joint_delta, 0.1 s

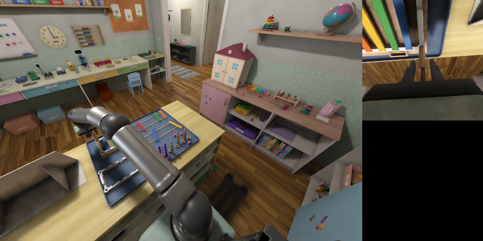R joints -8 60 14 51 -21 51 23, 796 162 120, 35 0 -94, 0 100 0, 33. Torso joints 564. Base. Camera -5 94 733, 55 -50 -67, -67 -74 0

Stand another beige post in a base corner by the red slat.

R501478504485507536491500 B500500500
